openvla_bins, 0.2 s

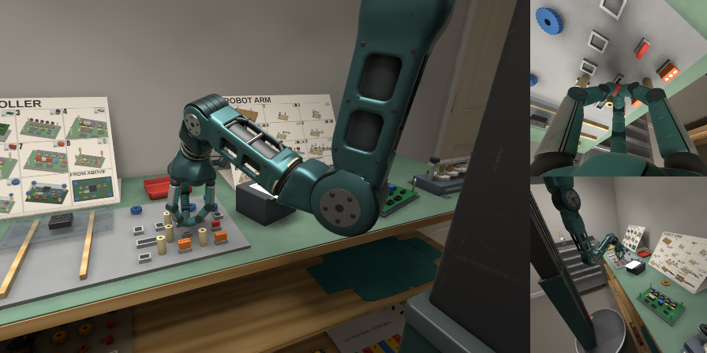R -166 92 622, -17 94 30, 43 34 -84, 1, tips 0 -13 152, 7 4 150, -6 3 149. Base. Camera 365, 3 -93 -36

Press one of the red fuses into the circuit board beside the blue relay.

131 113 124 128 133 130 25 128 128 128 128 128 128 128 128 128 128 128 128
